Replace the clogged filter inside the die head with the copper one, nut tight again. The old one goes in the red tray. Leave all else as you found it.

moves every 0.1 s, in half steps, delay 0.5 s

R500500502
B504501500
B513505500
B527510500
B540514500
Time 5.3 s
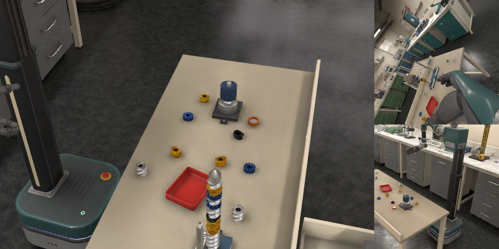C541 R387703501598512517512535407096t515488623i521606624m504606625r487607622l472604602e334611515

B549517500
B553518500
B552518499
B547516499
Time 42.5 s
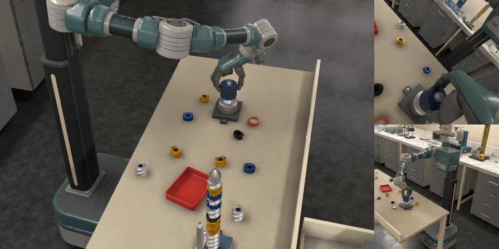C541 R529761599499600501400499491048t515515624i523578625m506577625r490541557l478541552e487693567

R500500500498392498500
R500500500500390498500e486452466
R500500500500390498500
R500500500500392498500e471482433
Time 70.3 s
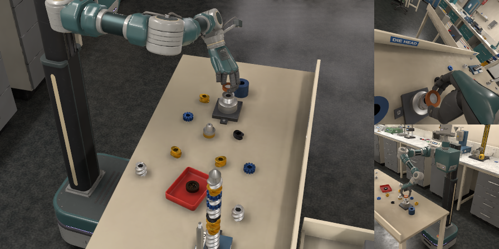C541 R528760597500600500547501412032t515522624i524570625m506569625r490543556l478542551e481682551

R498510502
R498510502
hold
hold
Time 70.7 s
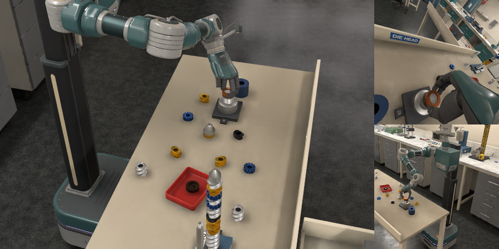C541 R528765597500600500547501412032t515522624i524570625m506569625r490543556l478542551e481685552

hold
R500502502
hold
hold
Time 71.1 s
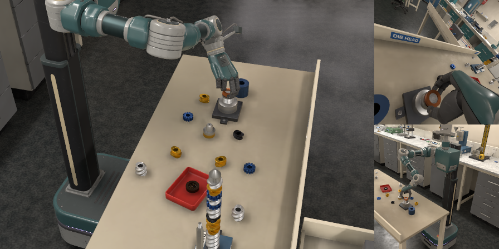C541 R529766597500600500547500412032t516522624i524570625m506568625r490543556l478542551e481685552

R498502502
hold
Rt500517496i499492498m500493498
R498502502498496500500t500506499i500497499m500497499
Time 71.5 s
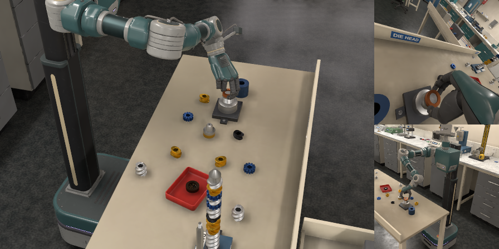C541 R529766597500600500547501412032t516522624i524570625m506568625r490543556l478542551e482686552

R498502502498492500500t500499500i500501500m500501500
Rt500499500i500501500m500501500
R498502502t500498500i500502500m500502500
Rt500498500i500502500m500502500
R498496502t500495500i500505500m500507500r500499501l500499501
R498480502t500492500i500508500m500510500r500499504
R498462500t500494500l501498505
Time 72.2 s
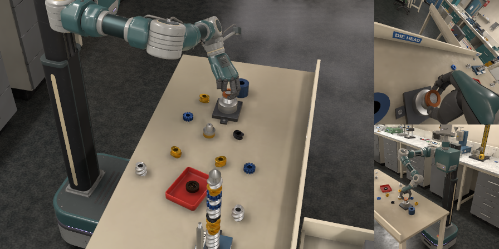C541 R529766597499600500550500413035t516521624i524572625m506570625r490543556l478542551e481685552

R492454493r500499507l501499503
R485460481l501498504
R474476457r500499505l501498503
R463492436500502500500r500500502l501499503
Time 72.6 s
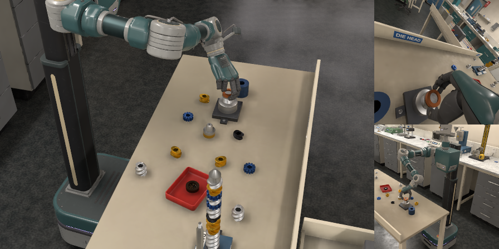C541 R529766597499600500550500413043t515517624i524576625m506575625r490542557l478541551e481685552

R453502418r500500501
R449506411500502500500
R450514415500502500500l500501501
R457524426
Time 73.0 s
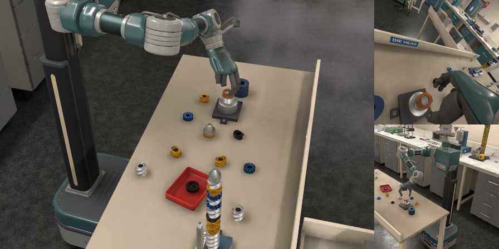C541 R527758594500600500550500413054t515512624i524581625m506581625r490540564l479539556e480680549

R467540446500502500500
R480552466l500500501
R490550484498502500500
R497540497
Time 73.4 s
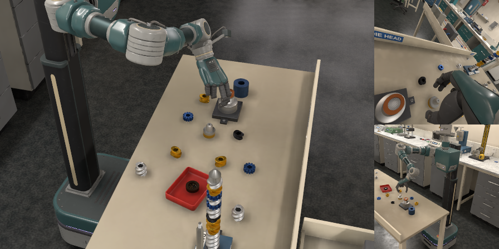C541 R518759577500600500549500413054t515512624i524581625m506581625r490540566l479538558e469678535

R497522503
R498508502
hold
hold
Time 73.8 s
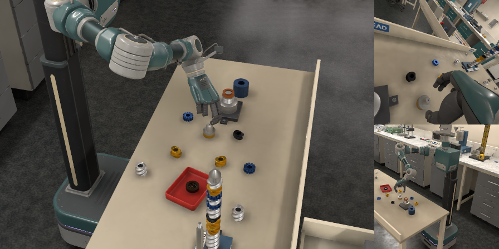C541 R512767566500600501548501412054t515512624i524581625m506581625r490540566l479539559e461682526

R499516504
R501534504
R498548502
R500548502
R498540502
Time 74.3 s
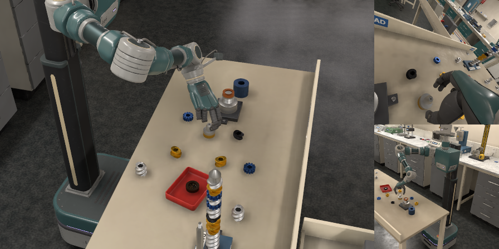C541 R512772566500600500547500412054t515512624i524581625m506581625r490540566l479539560e461685526

R498528502
R498514502
hold
hold
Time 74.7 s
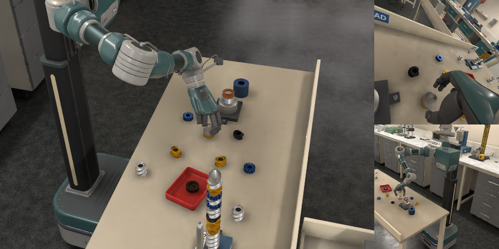C541 R512777566500600500547500412054t515512624i524581625m506581625r490540566l479539560e462688527

hold
Rt500505500i500495500m500495500
hold
Rt499505500i500495500m500495500
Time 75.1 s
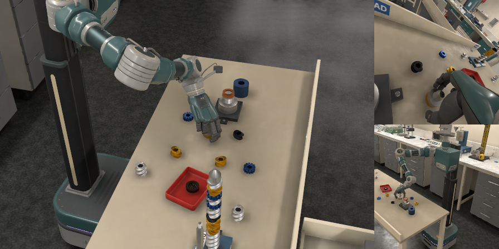C541 R512784566500600500547500412054t515512624i524581625m506581625r490540566l479539560e463692529

Rt499504500i500496500m500495500
Rt500504500i500496500m500495500
Rt500504500i500496500m500495500
Rt500504500i500496500m500495500
Rt500504500i500496500m501498500
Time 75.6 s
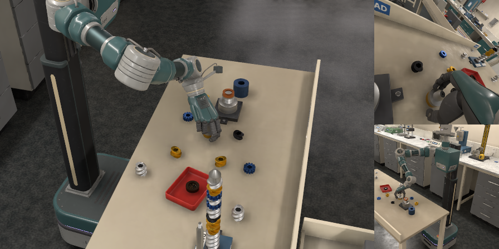C541 R512784566500600500547500412046t516516624i524577625m506577625r490540566l479539560e463692529

Rt500504499i499499500m500498499
Rt501514497i499495499m500494498r500500498l500501498
Rt502523494i498490498m500489496r500500497l501500497
Rt502525493i499488497m500488496l501500497
R498490502t502525493i499487497m500487496r500500497l501501497
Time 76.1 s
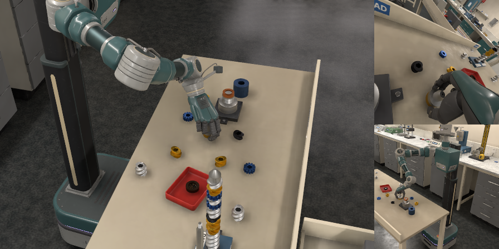C541 R512784566500600500547500412036t515520625i524572625m506570626r490540566l479539560e463692529

R498472502t502525493r500500497l501501498
R500448502l500500498
R500424502r500501497l500500498
R501406506
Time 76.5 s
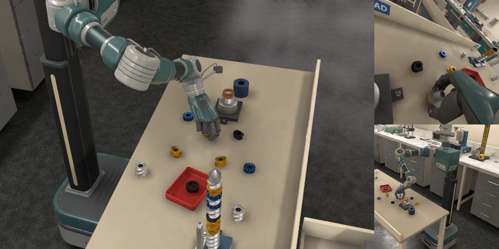C541 R512784566500600500547500412033t515523624i524571625m506570625r490540563l479539557e463692529

R505402511r500501497l500501498
R512416524
R520436543
R530456563t503526492r500501499l500501499
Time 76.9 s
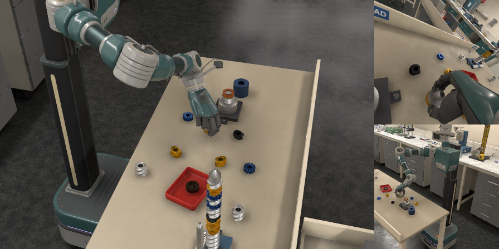C541 R512777566500600500547500412032t515522624i524570625m507569625r490540560l479540555e463690528

R540474579
R545486590
R545492592t503525493m499487495r500501499l500500499
R541494581
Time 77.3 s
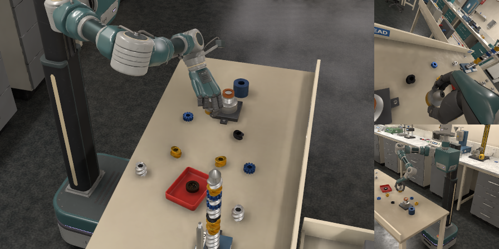C541 R513760569500600500547500412032t515522624i524570625m507569625r490541557l478541552e461680526

R531498565
R520504543
R510514525
R504514509
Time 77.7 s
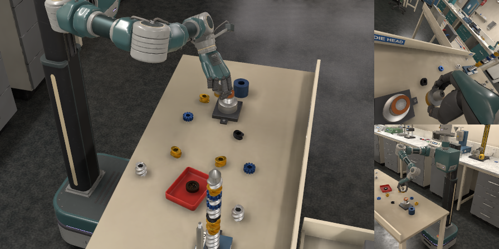C541 R522755585500600500547500412032t515523624i524571625m507569625r490542557l478542551e472678538

hold
R498500502
hold
R498498502
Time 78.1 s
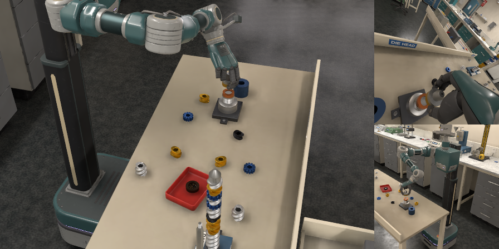C541 R528755597500600500547500412032t516523624i524571625m506569625r490543556l478542551e480680550

R498502502
R498512502
R498518500
R498518500
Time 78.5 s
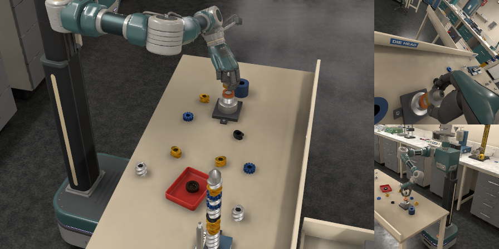C541 R529757598500600500547500412032t516523624i524571625m506569625r490543556l478542551e481681551

R498516502
R498514502
R498510502t501525493m500488496
R498508502
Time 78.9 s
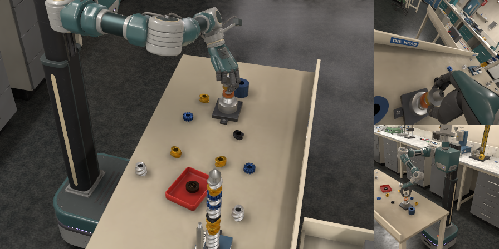C541 R529759598500600500547500412032t516523624i524571625m506569625r490543556l478542551e481682551

R498508502
hold
hold
R498502502500496500500t501519495i498490498m500491497
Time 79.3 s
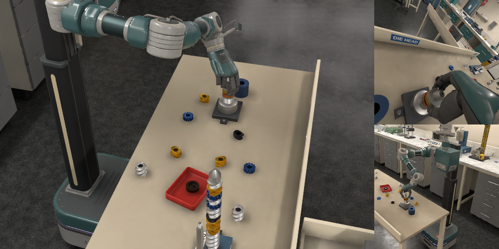C541 R529763597500600500547500412032t516523624i524571625m506569625r490543556l478542551e481684552

R498502502500494500500t500507499i499497499m500497499
Rt500499500i500501500m500501500
R498502502500498500500t500499500m500501500
Rt500499500i500502500m500502500
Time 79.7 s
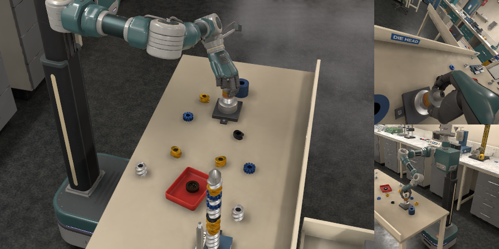C541 R529764598500600500547500412032t515523624i525570625m506569625r490543556l478542551e481685552

R498498502500498500500t500498500i500502500m500502500
R498480502500496500500t500495500i500506500m500506500r500499501l500499501
R498460500500492500500t500490500i500510500m500511500r500497503
R498436502500488500500t500486500i500514500m500515500r500498506l501498505
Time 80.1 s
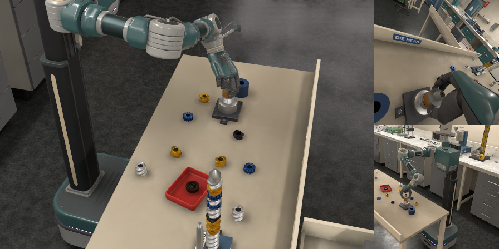C541 R529764598500600500550500413035t515521624i524572625m506571625r490543556l478542551e481685551

R497424505500484500500r500499504l501499504
R503432512500484500500t500494500i499505500r500500503
R509452523500484500500r500500502l500500502
R522476544498484500500r500500502
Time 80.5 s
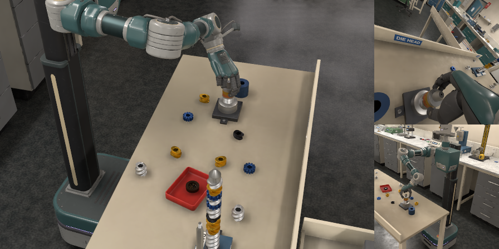C541 R529762598500600500552500414043t515517624i524576625m506575625r490542557l478541551e481684551

R533492564498482500500r500500502l500500502
R541506583500480500500r500500502
R544516588500478498500r500500502l501500502
R538532578500476498500r500500502
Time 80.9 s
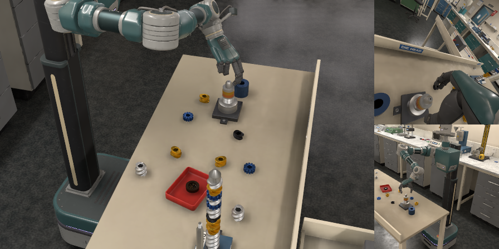C541 R529748599500600501560500420068t515505624i524588625m506588625r490540562l478540555e479676548

R530550561500476498500
R519568539500478500500l500500501
R509576523500480500500
R502566510502484498500
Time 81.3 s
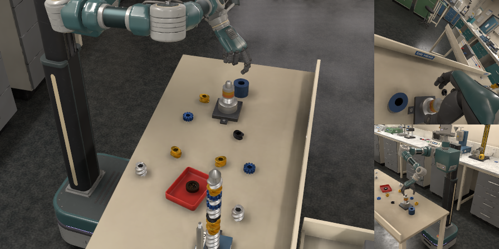C541 R536747612499600500571501429068t515505625i523588625m506588625r490540564l478539558e483675557

R498546502502490498500
R498522500
R498506500500498500500
hold
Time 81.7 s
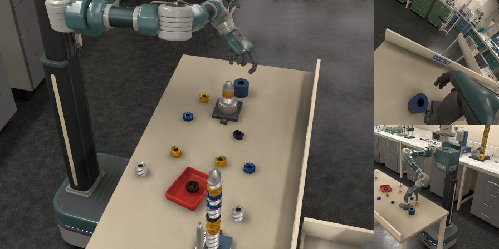C541 R542759623499600499581500442068t515505625i523588625m506588625r490540566l479539559e487681567

hold
R498516500
R498534498
R498546498
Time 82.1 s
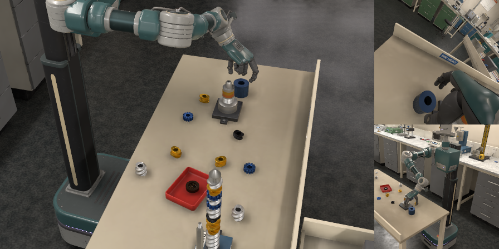C541 R543767624500600500585500447068t515505625i523588625m506588625r490540566l479539559e488686568

R500546498
R498540500
R498528502
R498514502
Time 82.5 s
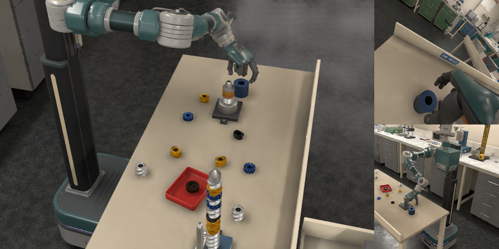C541 R542769624500600500585500447068t515505625i523588625m506588625r490540566l479539559e487687568

hold
R498500500
R498500500
hold
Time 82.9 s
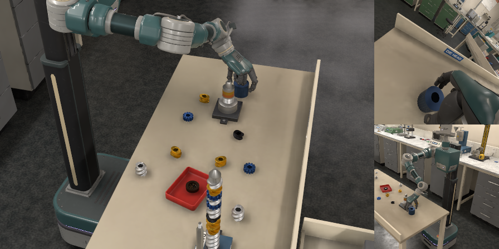C541 R543778623500600500585500447068t515505625i523588625m506588625r490540566l479539559e488693569

hold
Rt500505500i500495500m500495500
hold
Ri500495500m500495500
Rt500504500i500495500m500495500
Rt500504500i500495500m500495500
Rt500504500i500495500m500495500
Rt500504500i501500500m500495500
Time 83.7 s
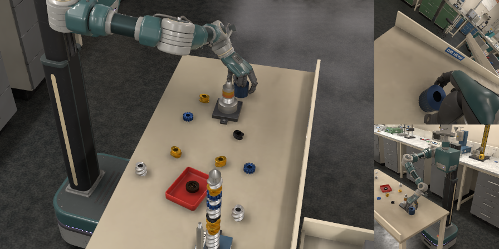C541 R542779624500600500585500447066t515506625i523587625m506587625r490540566l479539559e488694570

Rt500504500i500501500m500495500
Rt500505499i500497499m500498499
Rt501515498i499491499m500493498r500500497l500500498
Rt502524495i499487498m500488496
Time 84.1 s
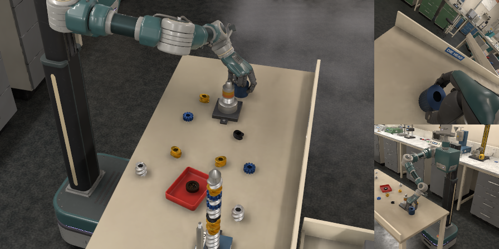C541 R542779624500600500585500447054t515511625i523580625m506580626r490540566l479539559e488694570

Rt502525495m500487496r500500497l501500497
R498488502500498500500t502527494i499486498m500486496r500500497
R498470502500492500500l501501498
R500442500500486498500r500500497l500500498
R500416500500478498500r500500497l500500498
R498398500500472500500
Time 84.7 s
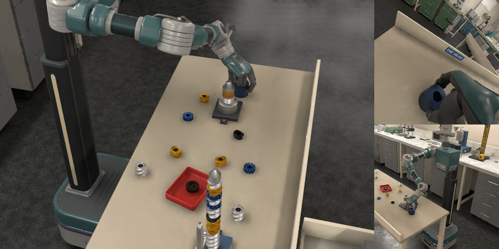C541 R542779623500600500585500447048t515515624i524578625m506577625r490540563l478539558e488694570

R498390500500470500500i498486498r499501497l500501498
R495396495500470500500
R490408484498470500500
R480430464498468500500r500501499l500501498
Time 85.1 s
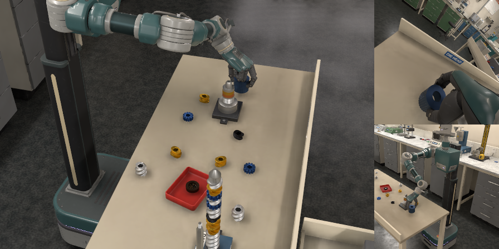C541 R543772623500600500588500453047t515515624i524578625m506577625r491540560l479540555e487690567

R469452441500468500500
R461472425500470500500
R456486413500470500500r500502499
R458494421500474500500
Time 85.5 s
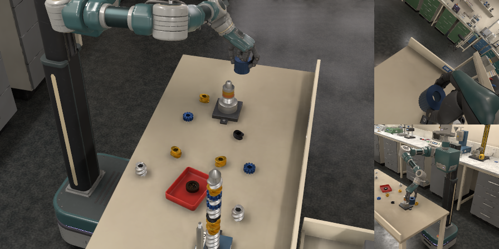C541 R542751623500600500596500473047t515515624i524578625m506577625r490541557l478541553e484676559

R466500438500478500500e443498439
R478506464500482500500e460500460
R488516482500484500500e479508478
R495518495500488500500e492514490
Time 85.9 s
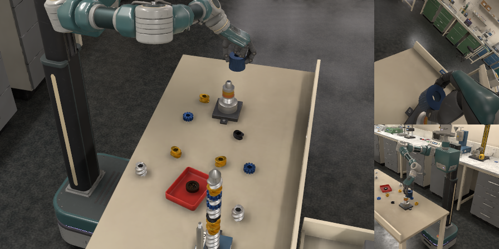C541 R536743610500600500600500495047t515515624i524578625m506577625r490542556l478542551e475669544

Re497506497
R498500502
hold
hold
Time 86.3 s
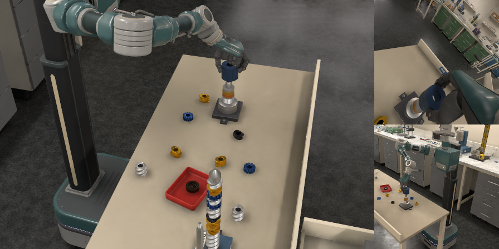C541 R530744598500600500599500511047t515515624i524578625m506577625r490543556l478542551e462668529

R496510501504500499500
R496522499510500500500
R495530497
R498526498
R499524504
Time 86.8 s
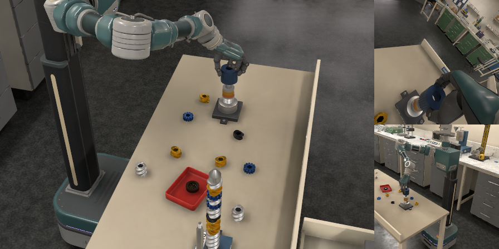C541 R530746597500600500599500515047t515515624i524578625m506577625r490543556l478542551e461669528

R499524506
R499526504
R498528500
R498524500
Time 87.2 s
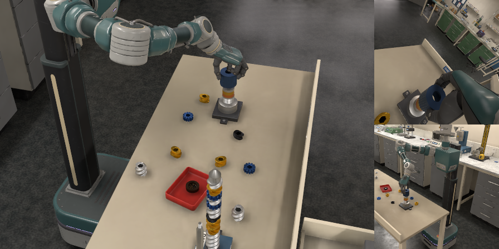C541 R529750597500600505599499515047t515515624i524578625m506577625r490543556l478542551e460673526

R498522502
R498516502
R498512502
hold
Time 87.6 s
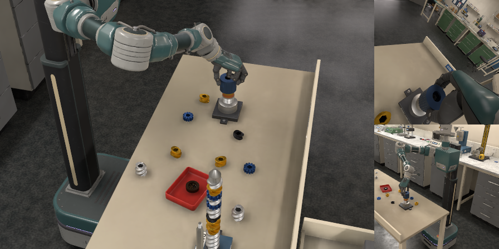C541 R529756597500600505599499515047t515515624i524578625m506577625r490543556l478542551e461677527

R498504502
hold
hold
R498498502
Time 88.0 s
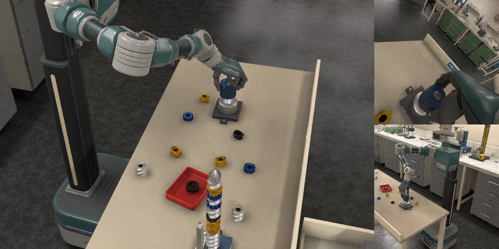C541 R529761597500600505599499515047t515515624i524578625m506577625r490543556l478542551e462681527

R498494500
R500496502
R500498502
R500502502
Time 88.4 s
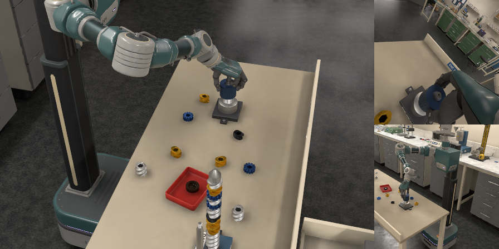C541 R529761597500600505599499515047t515515624i524578625m506576625r490543556l478542551e462681527

R500504502
hold
hold
R498500502496514499500
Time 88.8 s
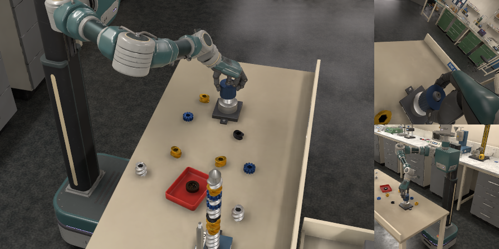C541 R529761597500600505599499515047t515515624i524578625m506577625r490543556l478542551e462681527

R499502504490536500500e526502523
R499502504492570502500
R499502504498598502500
R500502502500614500500
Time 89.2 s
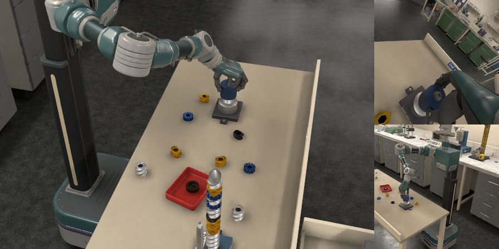C541 R530762597500600505599500515047t516516624i524579625m506577625r490543556l478542551e462681527

R500502502500618500500
R500502502500618500500
R502504502500618502500
R500504502500618502500t504527495i499488498m500488497e540512579
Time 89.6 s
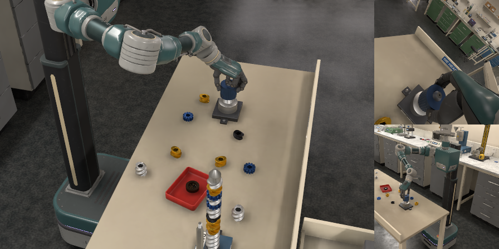C541 R529762597499600501599501490047t515515624i524578625m506577625r490543556l478542551e467682532

R500504502500618502500e539476582
R500504502500618502500t506528495e534464579
R502504500502618502500e525476566
R502504500502618500500t508528494e515498548
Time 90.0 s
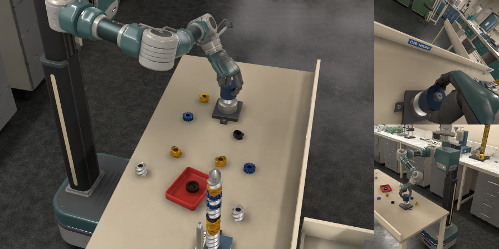C541 R529762597500600501561500421047t513514624i524577625m506576625r490543556l478542551e478690546

R504504499502618500500
R503504497502620500500
R503504497502620500500
R503504495502620500500
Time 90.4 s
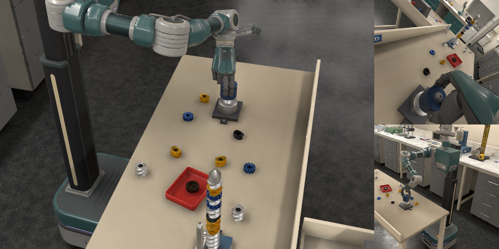C541 R529761598500600500483500402047t512514624i524576625m506576625r490543556l478542551e486688562

R501504496503618497500
R501504494503618497500
R501504494502620500500
R499502494502620500500
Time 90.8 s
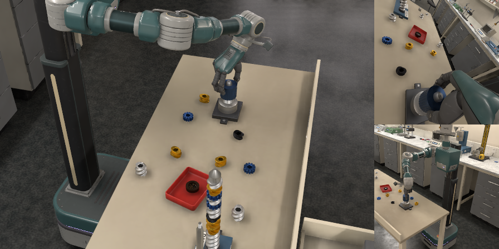C541 R529761599500600500416499446047t513514624i524577625m506576625r490543556l478542551e488690569

R499502494502620498500t507527495i498486498m499487497
R499502494503620497500
R497500495503618497500
R497500495503616497500
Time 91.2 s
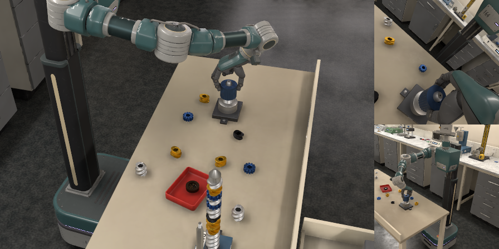C541 R529761599500600500403500526047t514515624i524577625m506576625r490543556l478542551e485695562

R495500497504608499500
R494498499504572499500
R494498501502532500500
Rt504525494i499484497
